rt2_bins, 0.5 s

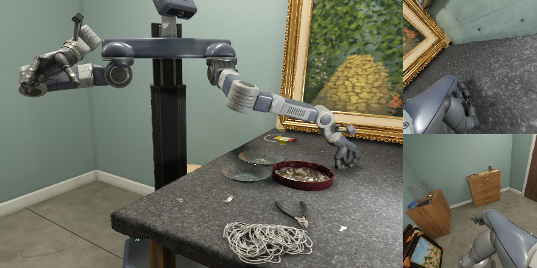R 452 -353 334, 74 20 -64, 26 -97 0, 96, tips 15 -12 123, 21 106 124, 4 106 125, -13 107 122, -28 104 102. L 392 611 -5, 9 2 -100, 21 -98 -1, 13, tips 17 -27 106, 17 -66 107, 7 -43 74, -10 -40 66, -21 -39 59. Camera 1298 -120 392, -95 19 -24, 20 98 0

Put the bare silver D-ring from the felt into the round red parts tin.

0 128 128 128 128 128 128 0 128 128 128 128 128 128 128 128 128 128 128 128 128 128 128 128 128 128 128 128 128 245 128 124 128 128 135 127 128 128 128 128 128 128 128 128 128
